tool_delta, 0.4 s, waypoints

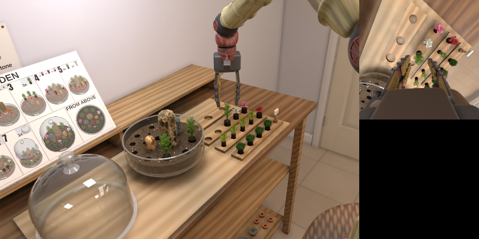R 132 511 985, 0 100 -1, 100 0 -9, 52. Camera 644, -5 51 86, 100 9 0

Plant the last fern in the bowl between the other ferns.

R501500540500500500500
